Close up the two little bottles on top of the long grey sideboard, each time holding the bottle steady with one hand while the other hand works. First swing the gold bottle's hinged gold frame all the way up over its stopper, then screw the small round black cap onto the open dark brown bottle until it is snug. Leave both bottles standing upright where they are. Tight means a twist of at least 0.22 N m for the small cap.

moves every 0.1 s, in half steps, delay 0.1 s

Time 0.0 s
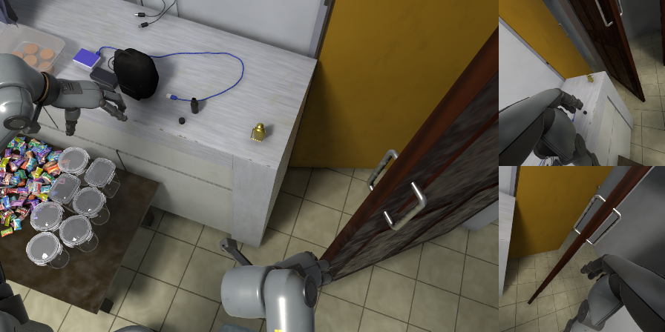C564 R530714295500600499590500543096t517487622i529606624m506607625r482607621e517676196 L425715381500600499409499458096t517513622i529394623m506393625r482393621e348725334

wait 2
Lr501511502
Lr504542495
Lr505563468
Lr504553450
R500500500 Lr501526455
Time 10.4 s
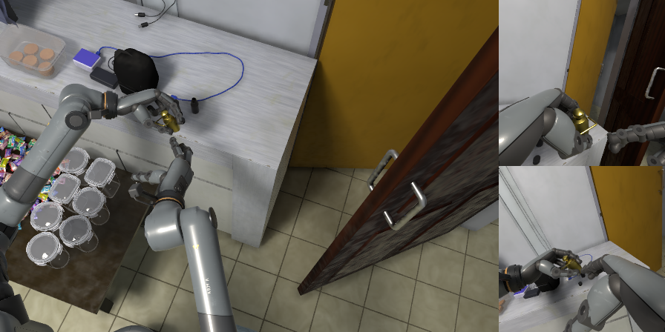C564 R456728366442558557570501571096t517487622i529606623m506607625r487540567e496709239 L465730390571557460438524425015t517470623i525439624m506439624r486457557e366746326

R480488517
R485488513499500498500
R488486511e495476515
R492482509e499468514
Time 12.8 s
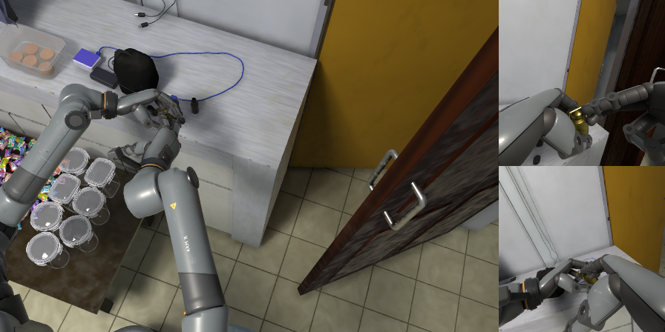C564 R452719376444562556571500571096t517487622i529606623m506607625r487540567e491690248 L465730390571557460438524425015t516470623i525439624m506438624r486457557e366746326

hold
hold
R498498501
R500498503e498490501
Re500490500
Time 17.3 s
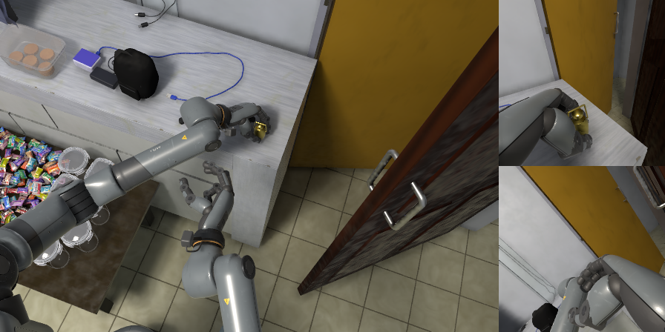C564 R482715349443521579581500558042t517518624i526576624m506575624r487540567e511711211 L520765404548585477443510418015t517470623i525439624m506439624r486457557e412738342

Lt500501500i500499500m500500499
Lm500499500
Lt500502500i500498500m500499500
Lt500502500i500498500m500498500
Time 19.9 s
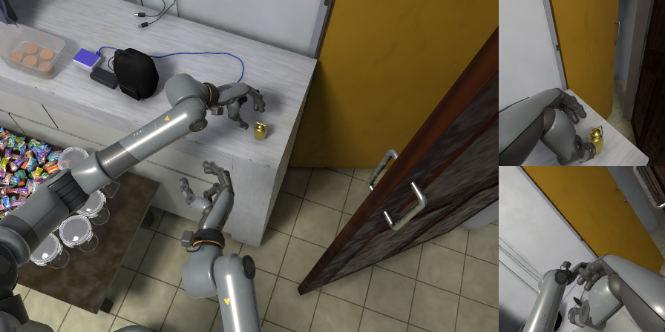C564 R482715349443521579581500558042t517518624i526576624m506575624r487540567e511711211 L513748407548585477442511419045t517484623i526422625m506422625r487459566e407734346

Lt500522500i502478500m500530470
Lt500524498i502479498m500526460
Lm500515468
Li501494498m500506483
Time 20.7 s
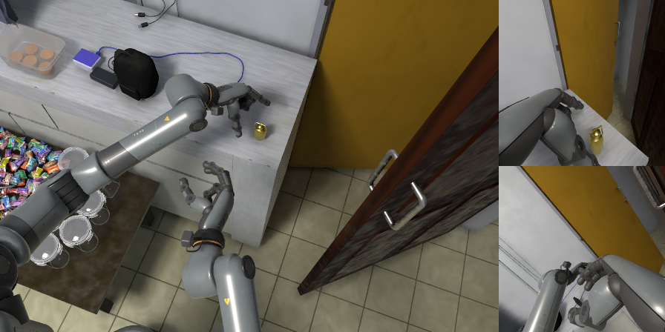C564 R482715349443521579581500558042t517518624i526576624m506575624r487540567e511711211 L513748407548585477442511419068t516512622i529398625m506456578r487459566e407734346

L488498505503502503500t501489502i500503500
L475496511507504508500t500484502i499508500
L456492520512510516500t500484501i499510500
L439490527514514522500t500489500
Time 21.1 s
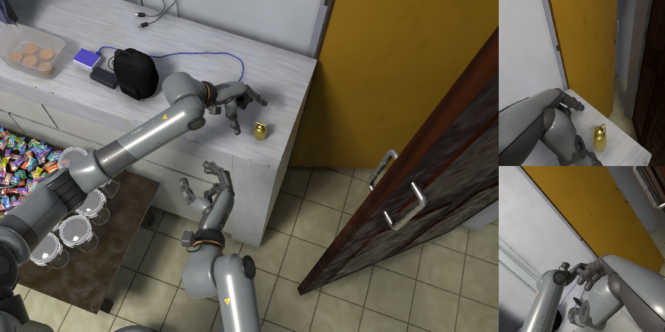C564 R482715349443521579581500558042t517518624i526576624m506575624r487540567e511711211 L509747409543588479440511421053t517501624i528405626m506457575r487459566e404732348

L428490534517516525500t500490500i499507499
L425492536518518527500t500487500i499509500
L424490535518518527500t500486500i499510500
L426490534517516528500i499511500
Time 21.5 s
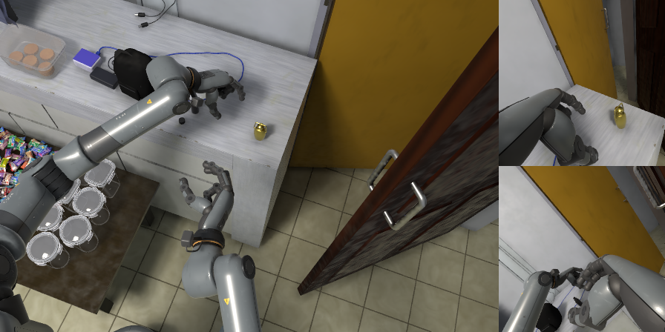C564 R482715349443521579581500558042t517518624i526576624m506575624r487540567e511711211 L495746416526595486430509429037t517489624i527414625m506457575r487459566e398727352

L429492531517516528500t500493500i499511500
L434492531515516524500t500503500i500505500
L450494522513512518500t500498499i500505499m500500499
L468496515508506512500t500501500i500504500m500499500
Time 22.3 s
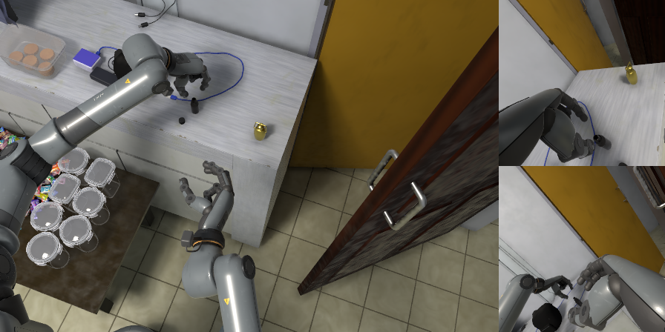C564 R482715349443521579581500558042t517518624i526576624m506575624r487540567e511711211 L475744426501600500419501442018t517478624i526430625m506456575r487459566e389719356

L500498500i500499500r500500501
Le517518493
Lt500501500m500500501e536538484
Le547546477
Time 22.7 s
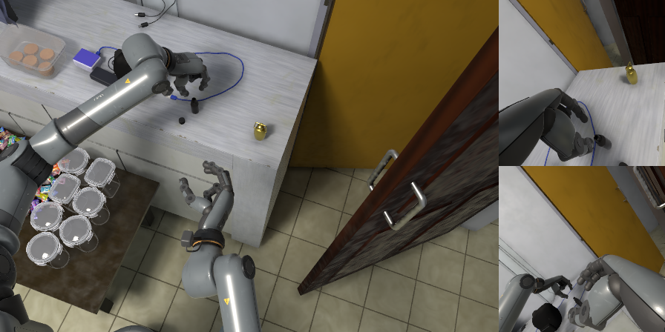C564 R482715349443521579581500558042t517518624i526576624m506575624r487540567e511710211 L474744426501600500419501442016t517477624i525432625m506457575r487460567e392723354

L500502500e553542475
Le557536474
Le560530474
Le548520479
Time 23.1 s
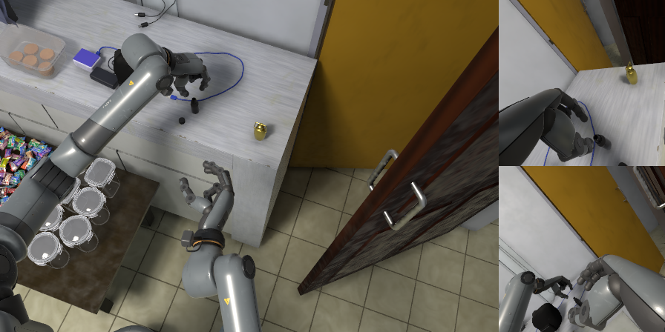C564 R482715349443521579581500558042t517518624i526576624m506575624r487540567e511711211 L474744426501600500419501442015t517476623i526431625m506456575r487459567e405731348

hold
hold
L497500500
hold
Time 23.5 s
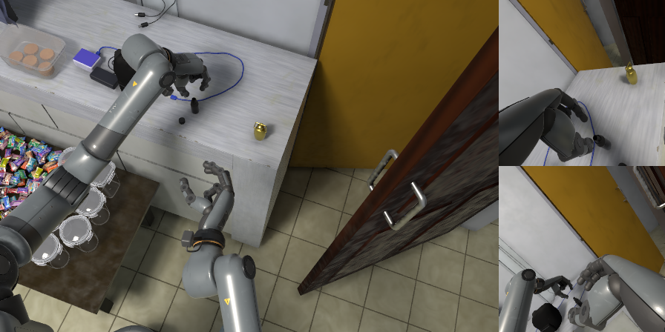C564 R482715349443521579581500558042t517518624i526576624m506575624r487540567e511710211 L475744426501600500419501442015t517476623i526431625m506456575r487459567e407732347

hold
L500504500t500498500i500501500
L499512498t500494499i499505499m500500498r500500498
L497524500500502503500t500499500i500501500m500499500r500500499
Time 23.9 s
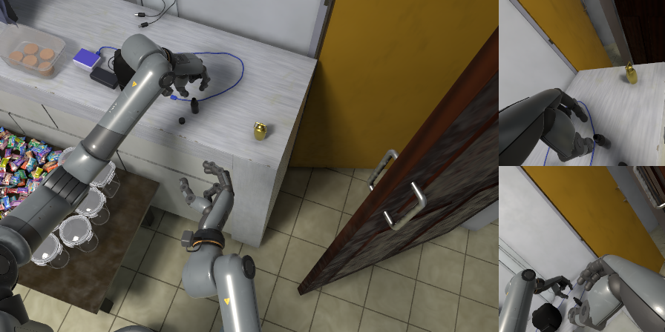C564 R482715349443521579581500558042t517518624i526576624m506575624r487540567e511710211 L474744426501600500419501442015t517476623i525431625m506456575r487459567e407732347

L497534500t500496499i500504499m500500499
L497536500t500501501i500500501m500500501r500500501
L499534498t500498500i500502500m500501500
L499526498t500494499i499506499m500500497r500500498
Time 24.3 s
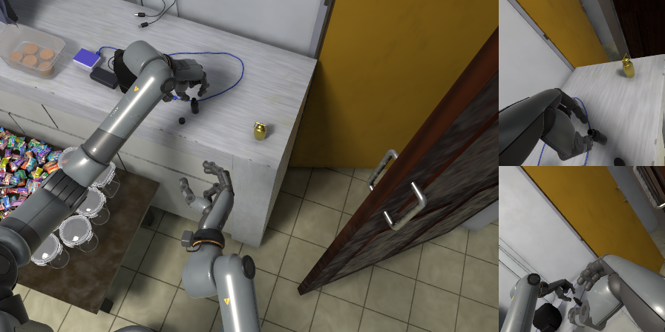C564 R482715349443521579581500558042t517518624i526576624m506575624r487540567e511710211 L474751426499600500418500442010t517472623i525435624m506456574r487459566e406734346

L500518500t500501500i500499500m500500501r500501500
L500508500m500500501r500500501
Lm500500502
hold
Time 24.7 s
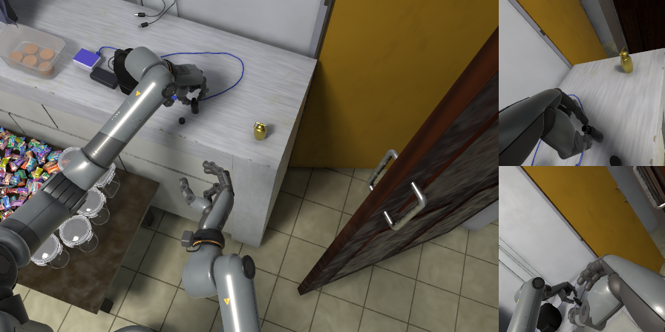C564 R482715349443521579581500558042t517518624i526576624m506575624r487540567e511710211 L474755426499600500418500442010t517472623i525435625m506457575r487460567e405736345

Lt500497500i500502500
Lt500495500i500504500
hold
Lt500496500i500504500
Lt500496500i500504500
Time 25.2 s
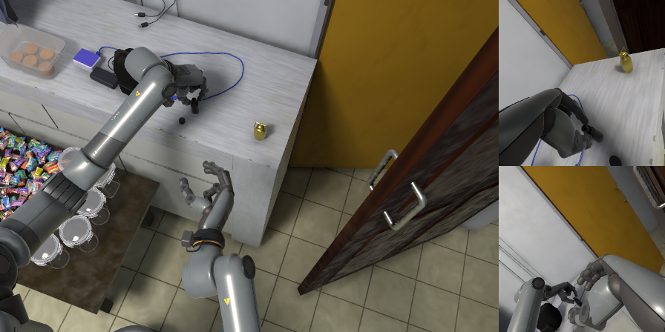C564 R482715349443521579581500558042t517518624i526576624m506575624r487540567e511710211 L474755426499600500418500442006t517469623i525437625m506456575r487459567e405736345

Li500504500
Lt500496500i500504500
Lt500496500i500505500
Lt500498499i500502499r500500499
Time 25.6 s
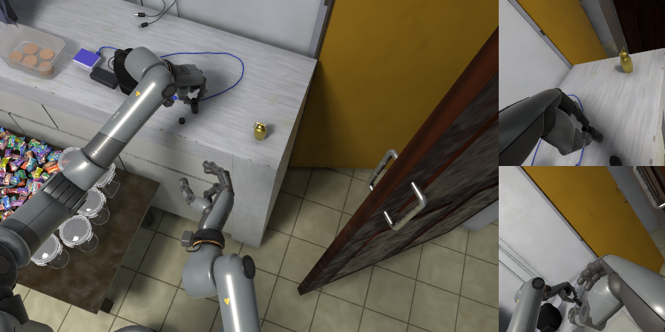C564 R482715349443521579581500558042t517518624i526576624m506575624r487540567e511710211 L474755426499600500418500442000t517466624i525441625m506456575r487459567e405736345

Lt501494498i500506497m500500498r500500498
Lt501490496i499510495m500500497r500500497
Lt501489496r500500497
Lt502490497i499510497m500500497r500500497
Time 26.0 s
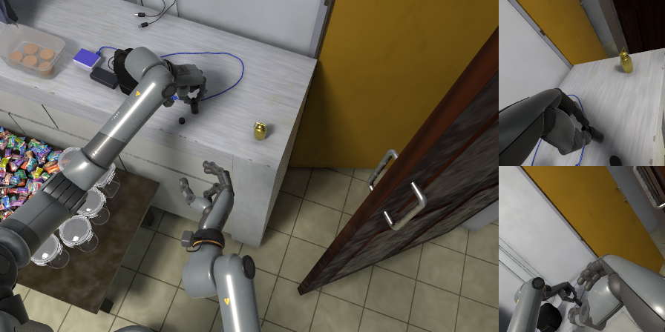C564 R482715349443521579581500558042t517518624i526576624m506575624r487540567e511710211 L474755426499600500418500442000t516465623i524442624m506456573r487459565e405736345

Lm500500497r500500497
Lm500500497r500500497
Li499510496m500500497r500500497
hold
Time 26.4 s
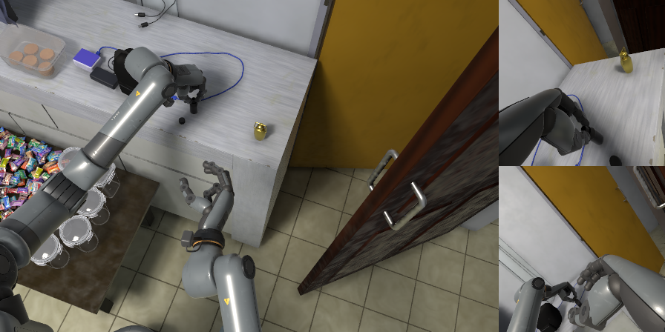C564 R482715349443521579581500558042t517518624i526576624m506575624r487540567e511710211 L474755426499600500418500442000t515464623i524443625m506456569r487459561e405736345

L500498500t504490497m500500497r500499497
L500490500
L500476497m500500497r500499498
L501454489
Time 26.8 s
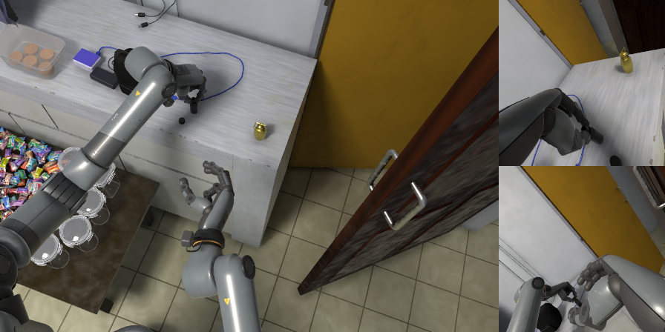C564 R482715349443521579581500558042t517518624i526576624m506575624r487540567e511710211 L474754426499600500418500442000t516464623i524443624m506456566r487458558e406735345

L500436479m500499498r500499499
L501422462
L502418448500504500500
L503424434499508498500
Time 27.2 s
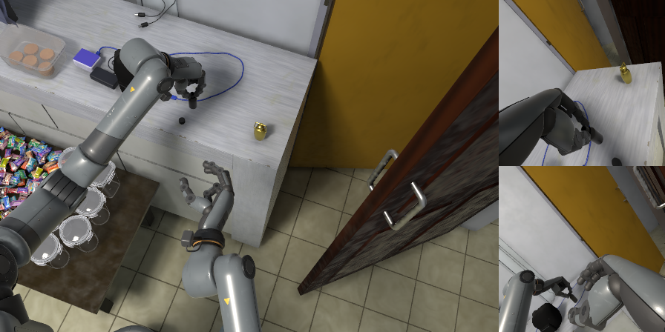C564 R482715349443521579581500558042t517518624i526576624m506575624r487540567e511710211 L474741421500600500418500442000t516465623i524443624m506456564r486458557e406734346

L502432424496512498500
L503440415496518498500
R500500503 L504444411495522497500
R501500513 L503446409495524497500e500502500
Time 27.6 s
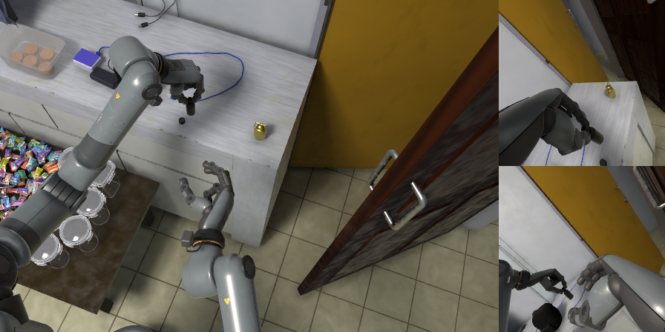C564 R482715349443521579581500558042t517518624i526576624m506575624r487540567e511710212 L475725402502600499412501452000t516465623i524443624m506455564r486457557e406735345

R501500528 L503446409495524497500e477490513
R501502552 L503448412496524498500e456476526
R501504565500502500500 L502454421496522498500e453468528
R501502555 L502466442495516497500e462472523
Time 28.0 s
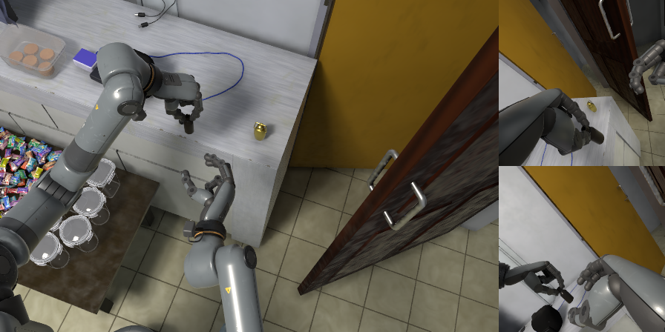C564 R483716356443521579581500558042t517518624i526576624m506575624r487540567e509708218 L475714385503600497406502466000t516465623i524443624m506455564r486457557e401733348

R501500534 L504478462496510498500e474478515
R502500514 L503490479e485488508
L501496492499502498500e494496502
hold
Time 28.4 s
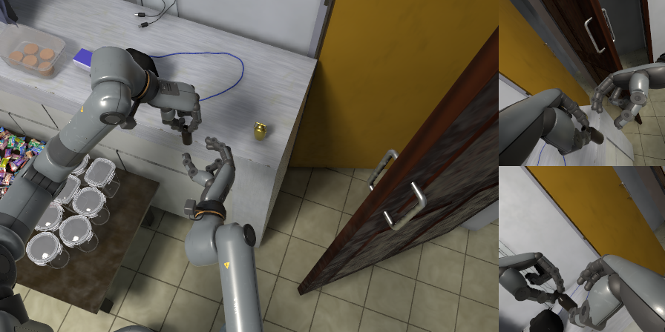C564 R483716364443521580582500558042t517518624i526576624m506576624r487540567e506706225 L475709376504600495404502474000t516465623i524443624m506455564r486457557e395728351

R500500500
R498500501t500503500i500497500m500498500
R495502507501500502500i500499500m500499500
R491504514504500502500t500509499i500497500m500497500r500500498
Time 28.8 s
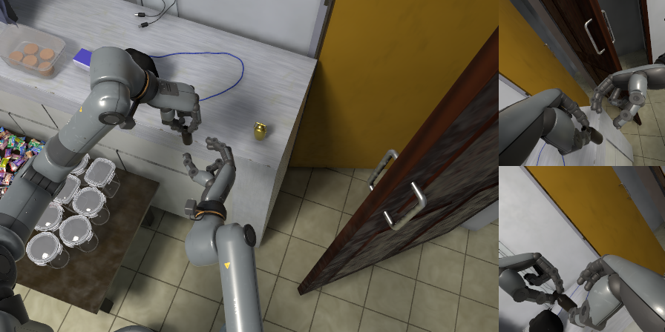C564 R483716364443521580582500558040t517519624i526575624m506575624r487540567e506706226 L475709376504600494403503474000t516465623i524443624m506455564r486457557e395728351

R484506525505500503500t500501500i500500501m500500501r500500499 L500500500
R478508533505502503500t500506499i500497500m500497500r500500499
R477506531504502502500t500497500i500499500m500499500r500500501
R480506526
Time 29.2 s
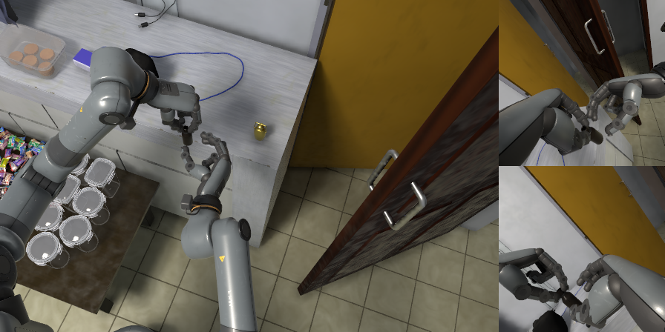C564 R479718370443517581582500557033t517524623i526573625m506573625r487540566e501711232 L475709376504600494404503474000t516465623i524443624m506455564r486457557e395728351

R488504516501500502500m500501500
R492502509
hold
hold
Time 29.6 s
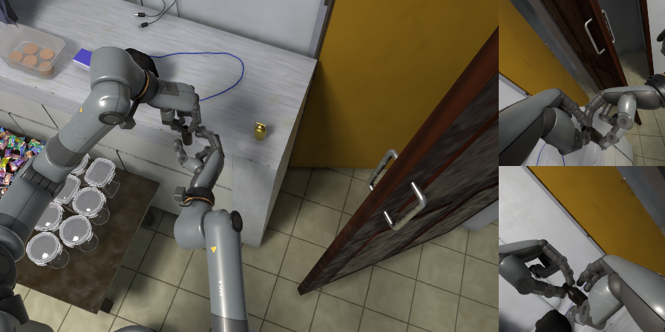C564 R477718374443516581582500558036t517521623i526573625m506573624r487540567e498711234 L475709376504600494404503474000t516465623i524443624m506455564r486457557e395728351

hold
Rt500504500i500495500m500495500
hold
Rm500495500
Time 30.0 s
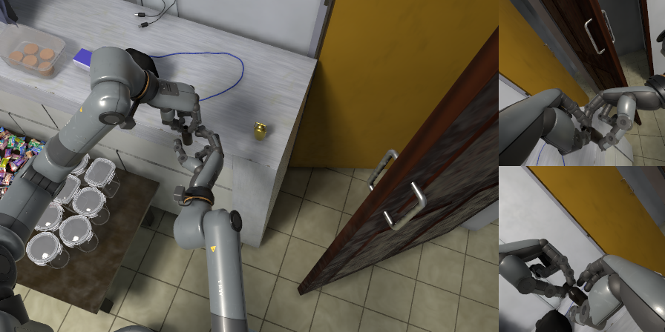C564 R477718374443516581582500557032t517522623i526571625m506571624r487540567e498711234 L475709376504600494404503474000t516465623i524443624m506455564r486457557e395728351

Rt500503500i500495500m500495500
Rt500503500i500495500m500495500
Ri500495500m500495500
Rt500503500i500495500m500495500
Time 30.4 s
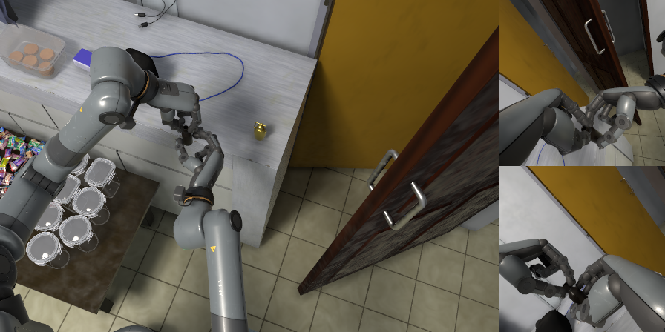C564 R477718374443516581582500557022t517526623i525565625m506565624r487540567e498711234 L475709376504600494404503474000t516465623i524443624m506455564r486457557e395728351

Rt500499500i500499500m500495500
Rm500498500
Rt500506499i500497499m500498499r500500499
Rt501513497i499493498m500497498r500500497
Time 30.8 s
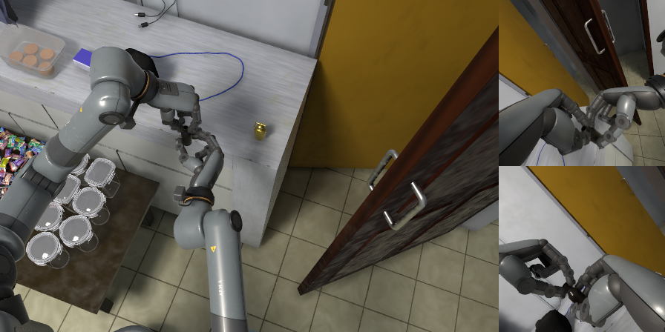C564 R477718374443516581582500557021t517525623i525563625m506561625r487540567e498711234 L475709376504600494404503474000t516465623i524443624m506455564r486457557e395728351

Rt501517496i499492498m500494497
Rt501515496r500500497
Rt501515496i499491497m500493497r500500497
Rr500500497 Lt504490497m500500499
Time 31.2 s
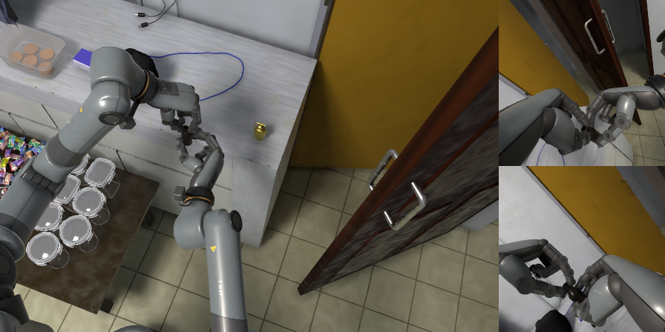C564 R477718374443516581582500557018t517528623i525562625m506562624r487540563e498711234 L475709376504600494404503474000t516465623i524443624m506455564r486457557e395728351

Rr500500497
Rr500500497
Rt503527491i499485495m500487494r500501498
Rt506540481i498478491m500480490r500501498
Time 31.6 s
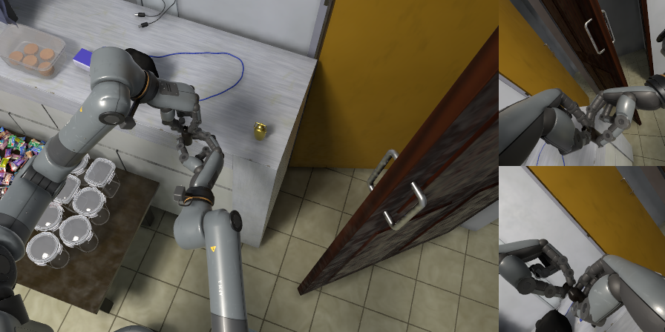C564 R477718374443516581582500557018t517528623i525562625m506561624r487540560e498711234 L475709376504600494403503474000t517465623i524443624m506455563r486457557e395728351

Rt506542479i498477490m500479489
Rt506542479i498476490m500479489r500501498
hold
Rr500501499
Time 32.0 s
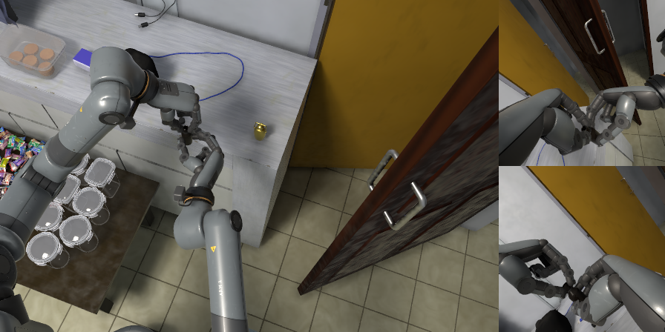C564 R477718374443516581582500557015t516529623i525562625m506561624r487542557e498711234 L475709376504600494403503474000t517465623i524443624m506455563r486457557e395728351

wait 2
Lt502492498i499507498
Lt501498499i500502499
Lt500501500i500499500
Lt500501500i500499500
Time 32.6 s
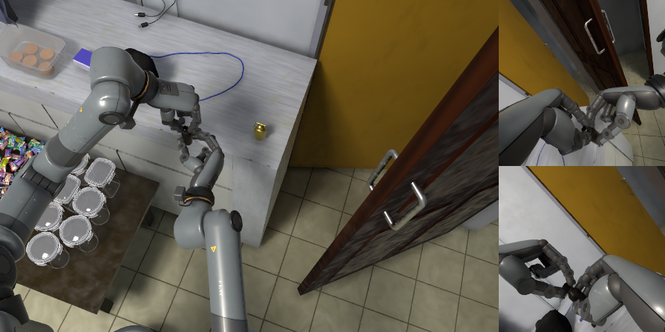C564 R477718374443516581582500557015t516529623i525561625m506561624r486542557e498711234 L475709376504600494403503474000t517466623i524443624m506455563r486457557e395728351

Lt500501500i500498500
Lt500502500i500497500
Rt508542479m500478488 Lt501506500i501494500m500501502r500501502
Lt501507500i501494500m500500506r500501505
Lt501505500m500499507r500502506
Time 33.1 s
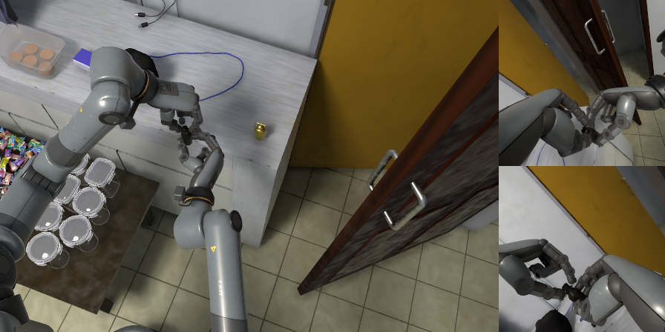C564 R477718374443516581582500558015t516529623i525561625m506561624r486542557e498712234 L475709376504600494403503474007t517470623i525438624m506456564r487458558e395728351

Lt500502500m500499507r500502506
L500498500t500502500i501497500m500500505r500501505
L500488500m500501504e498488507
L498478504m500501503e491476514
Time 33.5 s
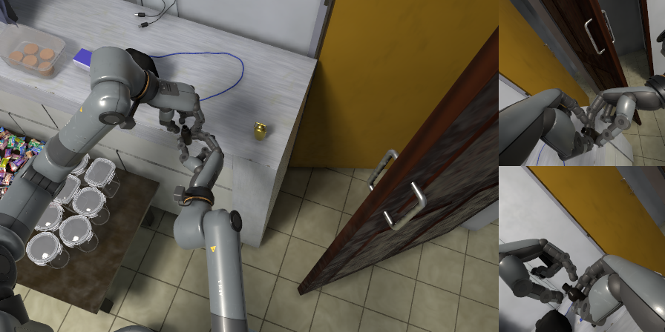C564 R477718374443516581582500557015t516529623i525561625m506561624r486542557e498711234 L475709376504600494404503474012t517474623i525434624m506455572r487460564e395728351

L492472518r500500501e482466519
L484476533t500501500i500498500e472460519
R500500500499500498500 L477500550500496500500e455466513
L476532561501492502500t500501500e455488500
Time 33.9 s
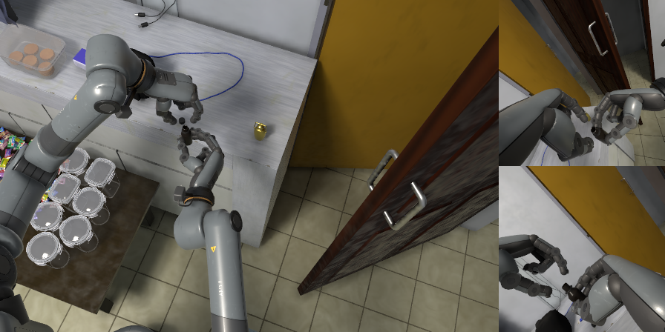C564 R477718374443516581582500557015t516529623i525561625m506561624r486542557e498711234 L474704380504600494404502474014t517475623i525432624m506456574r487460566e391721355

R500498500496500498500 L481562560501488502500e465514488
R501498502495500497500 L485582553501486502500
R501498502495500497500 L490590549503484503500
R500498500497500497500 L490592549504484502500
